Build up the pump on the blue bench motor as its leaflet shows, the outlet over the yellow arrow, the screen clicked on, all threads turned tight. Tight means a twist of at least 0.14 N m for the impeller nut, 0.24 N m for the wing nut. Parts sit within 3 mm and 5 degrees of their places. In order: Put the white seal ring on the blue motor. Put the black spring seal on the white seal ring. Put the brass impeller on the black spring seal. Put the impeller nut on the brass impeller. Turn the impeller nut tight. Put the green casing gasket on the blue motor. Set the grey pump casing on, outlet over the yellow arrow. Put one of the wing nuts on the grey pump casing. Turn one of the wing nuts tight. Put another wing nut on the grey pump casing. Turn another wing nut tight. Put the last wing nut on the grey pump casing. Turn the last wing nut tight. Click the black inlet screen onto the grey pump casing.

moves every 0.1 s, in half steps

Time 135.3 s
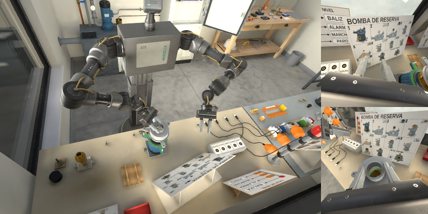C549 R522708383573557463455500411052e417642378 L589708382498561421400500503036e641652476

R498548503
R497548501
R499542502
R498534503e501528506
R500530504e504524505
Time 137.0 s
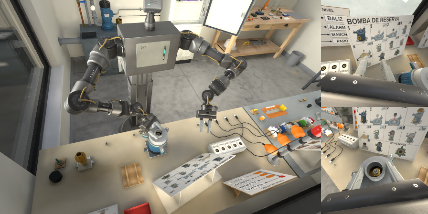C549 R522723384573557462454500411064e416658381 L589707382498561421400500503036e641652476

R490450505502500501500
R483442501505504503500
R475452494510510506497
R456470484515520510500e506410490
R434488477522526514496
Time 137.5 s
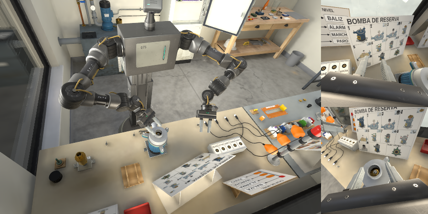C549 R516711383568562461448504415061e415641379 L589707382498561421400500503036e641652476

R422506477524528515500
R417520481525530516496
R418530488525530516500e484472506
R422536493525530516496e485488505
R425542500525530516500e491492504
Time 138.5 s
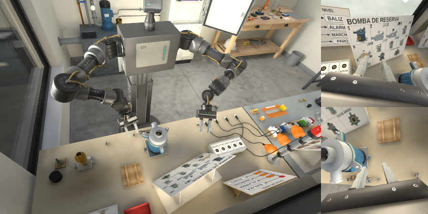C549 R480729386529591471411515457045e412634379 L588707382498561421400500503036e641652476

R488554561523530517500e588520485
R499552561524528515500e587522486
R503560559525528516500e584532491
R503562552524528515500e563550497
R502568546524530515500e541570502
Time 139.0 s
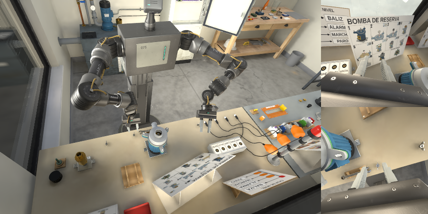C549 R479744401510598486402508485045e432642377 L589707382498561421400500503036e641652476

R496568536525528513500e519568507
R496556521520522510500
R495542511514516509500
R498522506507508504500
hold
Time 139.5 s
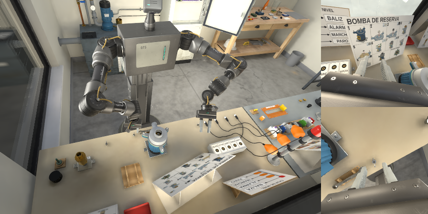C549 R478757406500600500400500503045e436654378 L588707382498561421400500503036e641652476

hold
R500498500500500500500
hold
R500504500500500500489
R500524500
R502546501500498500485
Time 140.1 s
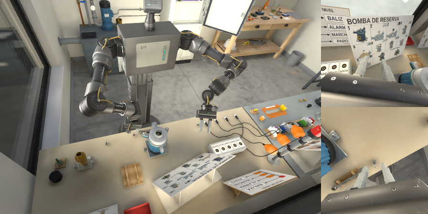C549 R479760406500600500400500503031e436655378 L589707382498561421400500503036e641652476

R502552501
R500542500
R498530499
R500522500
hold
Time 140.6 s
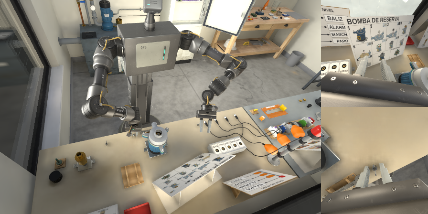C549 R479770406500600500400500502030e436663380 L588707382498561421400500503036e641652476

R499504502
hold
R499500502500500500470
hold
hold
hold
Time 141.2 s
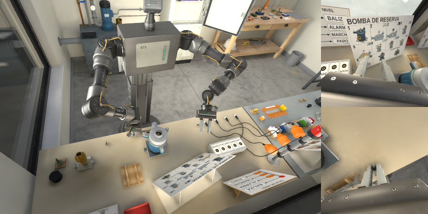C549 R479770406500600500400500502013e436664380 L588707382498561421400500503036e641652476

hold
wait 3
R490476486
R477452469500502500500
R466432453500506500500e452432486
R463420443500508500500
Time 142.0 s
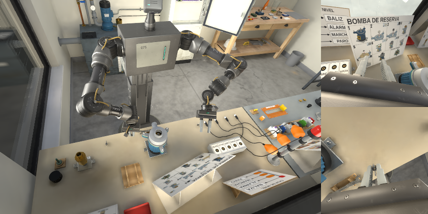C549 R475761401500600500400500504013e430656378 L589708382498561421400500503036e641652476

R467410439500508500500
R477406438500508500500
R500402448502508501500
R522400457502510501500e506418499
R553410477499510502500
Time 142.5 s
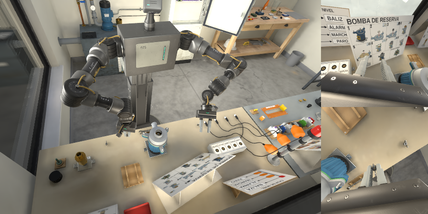C549 R472737387501600501401501512013e421635378 L588707382498561421400500503036e641652476

R579424495499508502500
R599450513500508500500
R602474522500508500500
R580502520500506500500
R554518513500506500500
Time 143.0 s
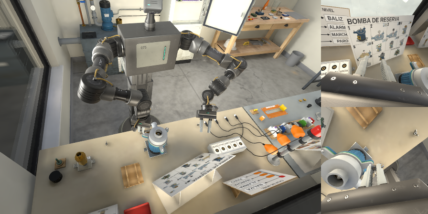C549 R494725389500600500402500519013e442628377 L589708382498561421400500503036e641652476

R526518504
hold
hold
hold
R500506500
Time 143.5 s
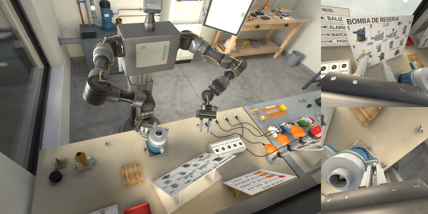C549 R497728389500600500402500521013e445630377 L588707382498561421400500503036e641652476

R500512500501494498500
R498512499501468498500
R497506501500440500500e504488500
R499504502500426500500
R502502501500428500500
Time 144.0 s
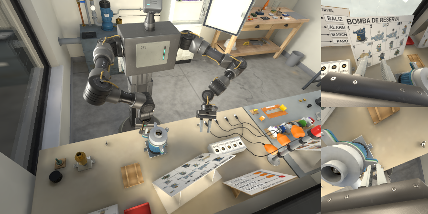C549 R497730389500600501401500485013e446629377 L588707382498561421400500503036e641652476

R502502501500436500500
R500502500500442500500
R497502501500452500500
R497502501500462500500
R498500499498474499500
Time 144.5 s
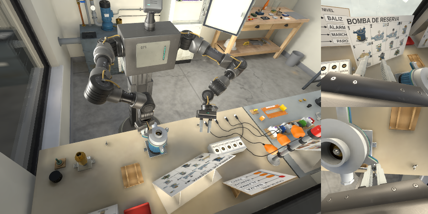C549 R497731389500600501419500441013e447628377 L588707382498561421400500503036e641652476

R498500499500484500500
R501500498500494500500
R501500498500504500500
R500500500500512500500
R499500502500520500500
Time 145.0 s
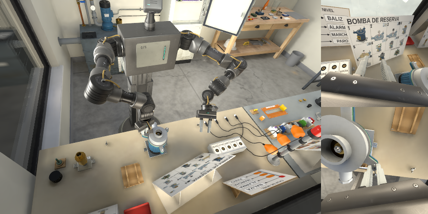C549 R497731389500600501422500438013e447628377 L588707382498561421400500503036e641652476

R499502502500526500500e500502500
R500502500500528500500
R502500501500518500500
hold
hold
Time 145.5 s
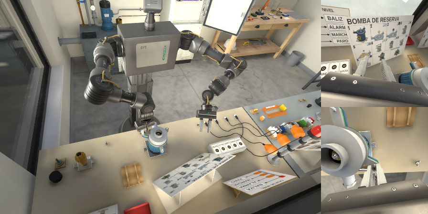C549 R497731389500600500412500452013e447629377 L589707382498561421400500503036e641652476

hold
R498504499
R500508500
R500512500
R500510500500506500500
R500506500500542500500
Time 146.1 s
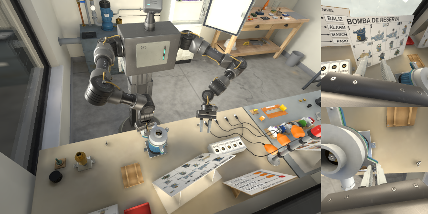C549 R497733389500600501411500454013e447631377 L589707382498561421400500503036e641652476

R500502500500578500500
R500502500500598500500e494510498
R500502500500602500500
R500500500500604500500
R500500500500604500500
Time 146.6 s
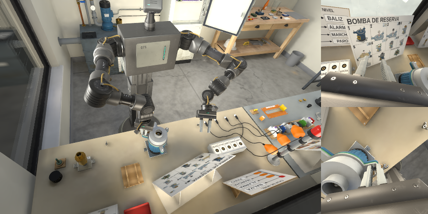C549 R497733389500600500406500533013e445634377 L589707382498561421400500503036e641652476

R500500500500604500500
R500500500500596500500
R500500500502562501500e498506499
hold
R500500500500504500500
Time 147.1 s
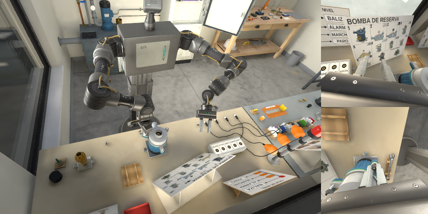C549 R497733389500600501445500583013e444637377 L588707382498561421400500503036e641652476

hold
hold
R500500500500500500521
hold
hold
hold
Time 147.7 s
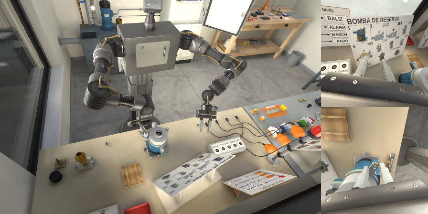C549 R497733389500600501445500583034e444637377 L589707382498561421400500503036e641652476

R496498500500498500500
R477490499500494500500
R460484500500488500500
R456486506500484500500
R466494516500484500500
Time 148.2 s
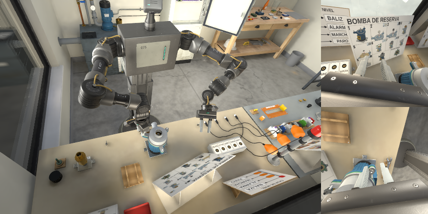C549 R491731390500600500439500579034e438635376 L588707382498561421400500503036e641652476

R483500527500484500500
R500500538501484503500
R518500540502484501500
R532500532500484500500
R537500516500484500500
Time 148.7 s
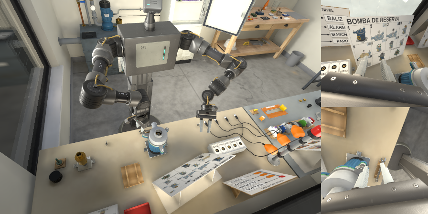C549 R492731397500600500428500570034e441636376 L588707382498561421400500503036e641652476

R536500499500484500500
R528500482501486498500e519492503
R514500466501486498500
R497500456500484500500
R482500453498484499500
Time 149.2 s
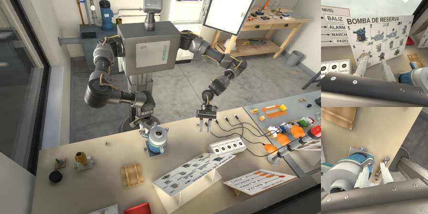C549 R497731392500600501419499559034e445634377 L588707382498561421400500503036e641652476

R468500461498484499500
R458500473500486500500
R459500498500486500500
R469500516500484500500
R482500532499484502500
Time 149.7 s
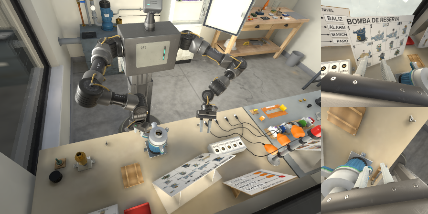C549 R489731388501600501412500547034e436634376 L588708381498561421400500503036e641652476

R498500541499484502500
R514500542500484500500
R527500536500484500500
R533500519500484500500
R535500501500484500500
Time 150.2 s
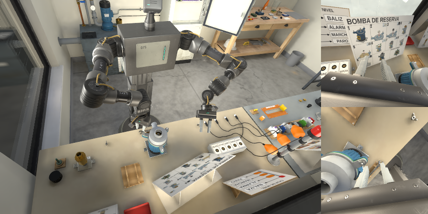C549 R492731396500600500406500534034e442634377 L588707382498561421400500503036e641652476

R528500478501486498500
R519500462501484498500e506492502
R502500452501484498500e488488500
R489500450500484500500
R475500458498486499500
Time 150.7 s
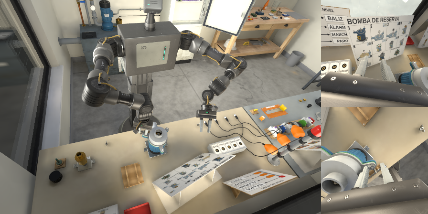C549 R495731388500600501402500520034e443633377 L589707382498561421400500503036e641652476

R467500474498486499500
R463500498500486500500
R468500517500484500500
R479500534500484500500
R492500542500484500500
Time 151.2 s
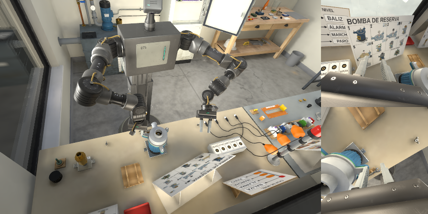C549 R488731388501600500400501506034e436632376 L589707382498561421400500503036e641652476

R508500543500484500500
R523500536500484500500
R533500516500484500500
R534500495502484501500
R532500475502484501500
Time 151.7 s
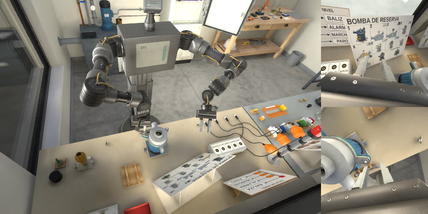C549 R493731394500600501400500492033e442633377 L588707382498561421400500503036e641652476

R525500461500484500500
R511500453498484499500
R497500448498486499500
R480500461500486500500e479486499
R471500479500486500500e471490498
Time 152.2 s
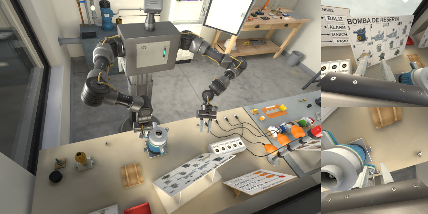C549 R494731384500600501402500478034e442631377 L589708382498561421400500503036e641652476

R465500499498484499500e468494499
R465500518498484499500
R474500533500484500500
R486500541500484500500
R503500540502484501500
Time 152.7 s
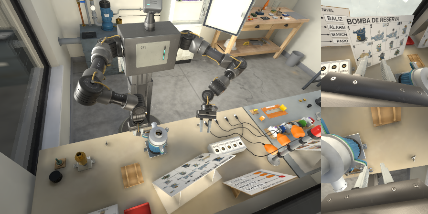C549 R488732388500600500407501464034e437631377 L588707381498561421400500503036e641652476

R520500532500484500500
R534500514500484500500
R539500498500484500500
R537500479500486500500
R532500468500486500500
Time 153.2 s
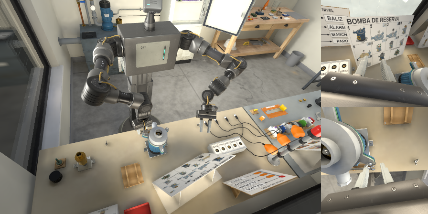C549 R495732390500600500412500452034e444631377 L588707382498561421400500503036e641652476

R521506482
R508514505
R501512513
R498504506
hold
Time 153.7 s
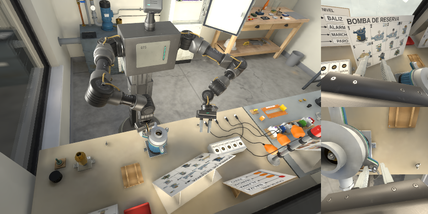C549 R497734389500600500414500449034e447632377 L589707382498561421400500503036e641652476

R499500502500500500466
R500500500
hold
hold
hold
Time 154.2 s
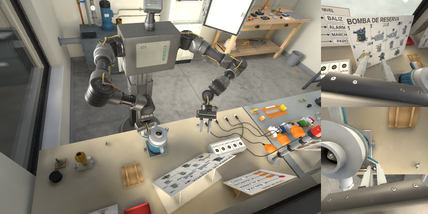C549 R497734389500600500414500449012e447633377 L589708382498561421400500503036e641652476

hold
R500500500500504500500
R500500500500532500500e500500500
R500500500500562500500
R500500500500580500500
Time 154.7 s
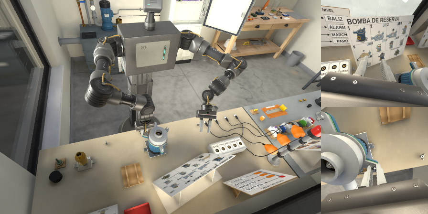C549 R497734389500600500403500475012e447633377 L589707382498561421400500503036e641652476

R500500500500578500500
R500500500500550500500
R500500500500522500500
hold
hold
R500500500500502500520
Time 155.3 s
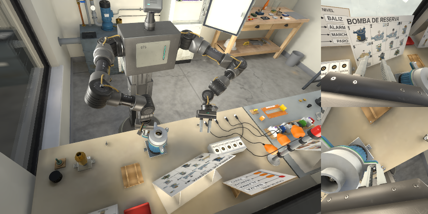C549 R497734389500600500400500504012e446635377 L588707382498561421400500503036e641652476

hold
hold
hold
hold
hold
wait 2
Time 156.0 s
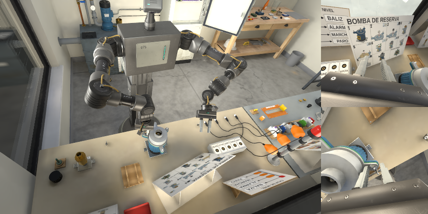C549 R497734389500600500400500505032e446635377 L588707382498561421400500503036e641652476

R499478502 L503514514508506495500
R499456502 L507528530514514492503
R500446500e492454502 L511540547521520490500
R499448497 L513548558524524489504
R498454480496498500500 L514552561525526487500
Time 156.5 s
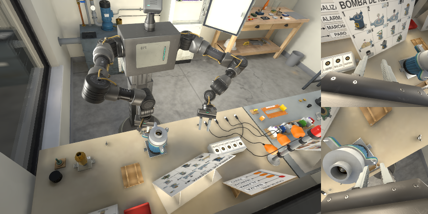C549 R497723389500600500400500505032e444627377 L591717392492573432402506518040e643651479

R497460456488494497500 L515552562525528487500
R493470429480490494500 L514552561526528486500
R491472409473486495500 L515552562526526486503
R488474400468484494500 L515550562526526486500e504488505
R485474400468482494500 L516548565527526487500
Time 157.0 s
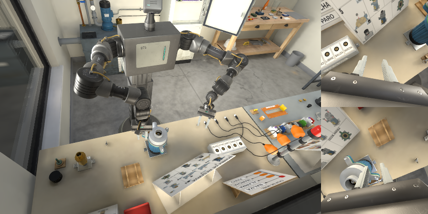C549 R495715368506598479400504493032e438621378 L595730408488587452411511544043e645649483

R482476401469484492500 L519546564526526486500
R479476402468484491500 L518550566526528486500
R474474403467484493500e445492505 L517548563525528487500
R470472405467484493500 L517548563526526488500
R465472409468484494500 L517548563526526486500
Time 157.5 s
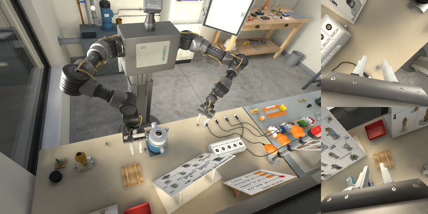C549 R489708343516587454403506477032e425619379 L600743425490597476425509566043e644649483

R460474411469482492500 L517552563526526486500
R452476415469482492500 L516554557526526486500
R444480420468484491500 L516554550525526487500
R437492427468484491500e405532527 L513546539521522490500
R437506439469484492500 L507534526514514492500
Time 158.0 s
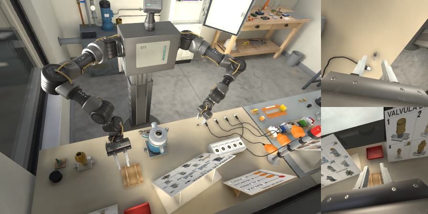C549 R475704322530570435408503461032e402625383 L604756437498600498442501582043e641654477

R452518456474486493500 L505518515508506495500
R472524470482490495500
R490518486489494498500 L503500499501500498500
hold
L500500500500500500500
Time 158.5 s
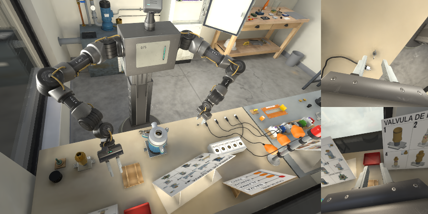C549 R469708316535562430411500455032e393633387 L604757438500600500444500583043e640655475

L499500502
hold
L500500500
L501514498500500500491
L499538497500498500500
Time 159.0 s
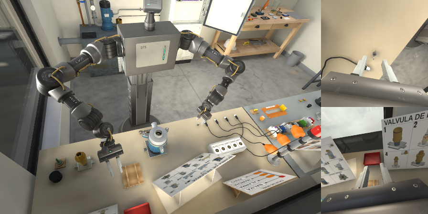C549 R469708316535562430411500455032e393633387 L604759438500600500444500583037e640655475

L497550498500496500487
L498548496
L499536497
L500526500
L500516500
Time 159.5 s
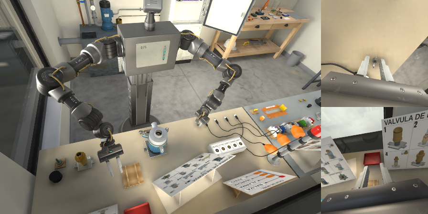C549 R469708316535562430411500455032e393633387 L604769438500600500442500582030e637662474

hold
hold
hold
L499500502500500500470
hold
hold
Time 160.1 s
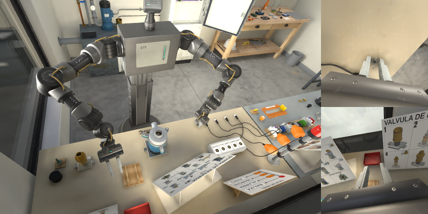C549 R469708316535562430411500455032e393633387 L604770438500600500442500582015e637663474

hold
hold
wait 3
L495470497500496500500e505478496
L490442494500490500500e509460494
L475420487500478500500
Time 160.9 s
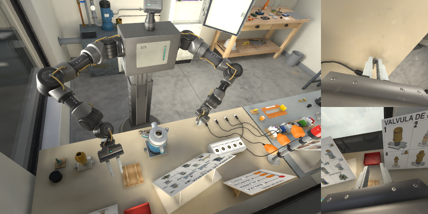C549 R470708316535562430411500455032e393633387 L603764437500600500440500580012e638659473

L461416480500468500500
L445416470500462500500
L437426465502460501500
L431434463502460501500e465464440
L427438461500458500500e452446427
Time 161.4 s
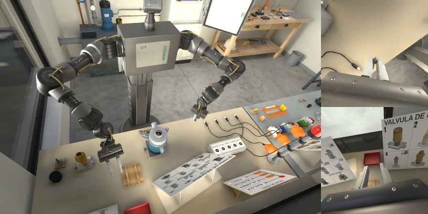C549 R469708316535562430411500455032e393633387 L589744430500600500417500556012e633649463

L423442461501458498500e444446424
L421448460500460500500e437446427
L418450458500460500500e434452432
Re500502500 L418454458502460501500e429452436
L415460455502458501500e424456440
